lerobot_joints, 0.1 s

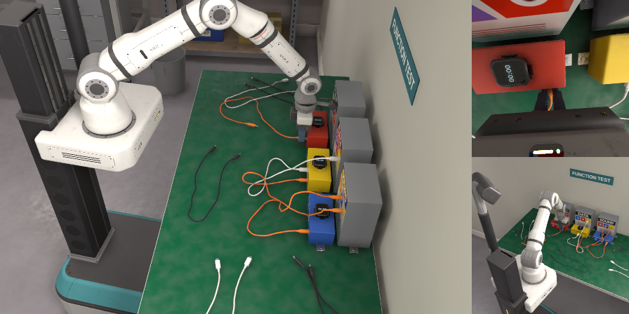R joints -20 55 84 0 41 11, 640 207 29, -1 0 -100, 14 -99 0, 9. Torso joints 540. Base. Camera 719 -1058 1090, -17 71 -68, 97 23 0
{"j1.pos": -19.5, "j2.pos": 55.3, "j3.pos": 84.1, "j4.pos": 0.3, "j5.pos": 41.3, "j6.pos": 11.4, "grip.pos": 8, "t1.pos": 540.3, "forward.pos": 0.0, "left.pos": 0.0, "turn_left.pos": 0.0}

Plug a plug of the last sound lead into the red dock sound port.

{"j1.pos": -19.4, "j2.pos": 55.9, "j3.pos": 82.7, "j4.pos": -0.2, "j5.pos": 40.0, "j6.pos": 11.7, "grip.pos": 0, "t1.pos": 540.2, "forward.pos": 0.0, "left.pos": 0.0, "turn_left.pos": 0.0}
